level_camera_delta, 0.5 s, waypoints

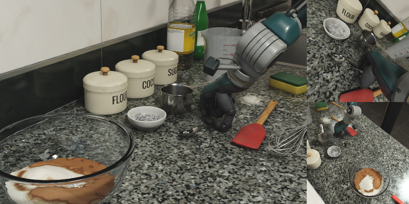R 147 393 805, 3 100 -7, -50 8 86, 5, tips 18 32 106, 18 62 108, 7 43 74, -10 40 66, -21 39 59. Camera 391, 1 38 92, 100 -2 0

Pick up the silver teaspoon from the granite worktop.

R500500500500500500495t500504500i501493500m500500500l500500500
